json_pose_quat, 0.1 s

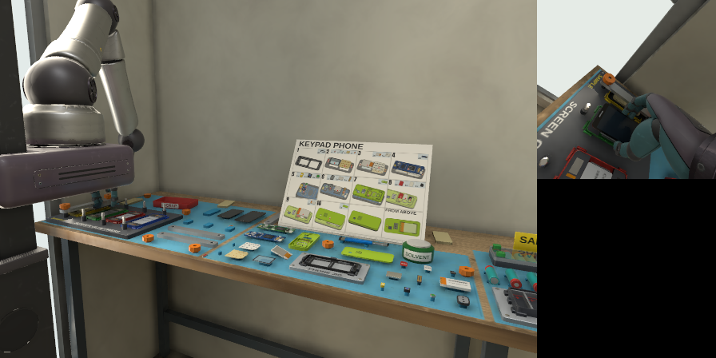R 391 317 855, 0 0 -100, -1 100 0, 51, tips 15 14 124, 24 79 126, 6 79 125, -10 41 59, -21 41 53. Base. Camera -368 -639 1130, 89 43 -17, 44 -90 2
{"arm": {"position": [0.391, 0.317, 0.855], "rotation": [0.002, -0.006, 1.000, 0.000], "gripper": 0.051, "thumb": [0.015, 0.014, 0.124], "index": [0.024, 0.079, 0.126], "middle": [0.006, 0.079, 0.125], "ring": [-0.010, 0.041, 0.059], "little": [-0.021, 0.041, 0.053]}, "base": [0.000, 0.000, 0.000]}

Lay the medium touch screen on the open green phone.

{"arm": {"position": [0.391, 0.317, 0.846], "rotation": [0.002, -0.002, 1.000, -0.001], "gripper": 0.036, "thumb": [0.015, 0.020, 0.124], "index": [0.024, 0.075, 0.125], "middle": [0.006, 0.076, 0.125]}}
